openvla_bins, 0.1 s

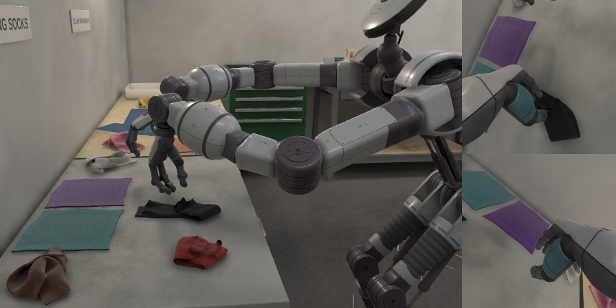R -318 -12 1631, 0 95 30, -97 7 -25, 46, tips 21 25 153, 30 91 155, 6 91 155. L -174 96 1376, 43 90 2, 75 -35 -56, 35, tips 22 -30 153, 30 -86 155, 6 -86 154. Base. Camera 1394, 1 -95 -30

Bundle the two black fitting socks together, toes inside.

128 128 128 128 128 128 98 128 128 128 128 128 128 128 128 128 122 128 127 132 117 133 87 128 129 128 128 127 128 128 127 128 128 128 128
